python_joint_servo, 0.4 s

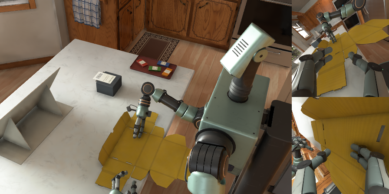R joints 10 1 99 48 -108 98, 440 -73 960, -8 71 -70, 11 -70 -71, 50, tips 0 -34 146, 12 34 147, -12 33 147. L joints -15 33 97 114 -79 -43, 356 181 983, 9 -98 -16, -82 2 -57, 40, tips 0 29 145, 12 -28 147, -12 -28 146. Torso joints 814. Base. Camera 58 787 2073, 27 -69 -67, -91 -41 4
right.servo_j([0.168, 0.010, 1.721, 0.845, -1.876, 1.702])
right.gripper.move(0.050)
right.move_thumb(0.000, -0.034, 0.146)
right.move_index(0.012, 0.034, 0.147)
right.move_middle(-0.012, 0.033, 0.147)
left.servo_j([-0.265, 0.582, 1.693, 1.997, -1.386, -0.745])
left.gripper.move(0.040)
left.move_thumb(0.000, 0.029, 0.145)
left.move_index(0.012, -0.028, 0.147)
left.move_middle(-0.012, -0.028, 0.146)
torso.move(0.814)
base.move(0.000, 0.000, 0.000)

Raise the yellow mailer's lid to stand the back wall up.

right.servo_j([0.160, 0.018, 1.681, 0.852, -1.852, 1.679])
right.gripper.move(0.080)
right.move_index(0.012, 0.061, 0.147)
right.move_middle(-0.012, 0.065, 0.146)
left.servo_j([-0.448, 0.567, 1.770, 2.011, -1.354, -1.386])
left.move_thumb(0.000, 0.029, 0.146)
torso.move(0.813)
